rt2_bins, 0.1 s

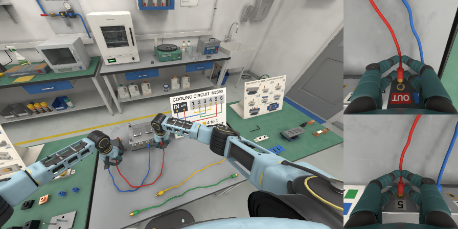R 508 -64 56, -1 0 -100, -6 100 0, 0, tips 19 -7 132, 19 8 131, -19 13 131, -19 -13 130. L 479 214 58, 0 0 -100, 0 100 0, 0, tips 19 7 132, 19 -9 132, -19 -14 131, -19 12 131. Base. Camera 127 -21 716, 67 -19 -71, -27 -96 0

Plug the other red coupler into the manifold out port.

0 128 128 128 128 128 128 255 128 128 128 128 128 128 128 128 128 128 128 128 128 128 128 128 128 128 255 128 128 128 128 128 128 128 128 128 128 128 128 128 128 128
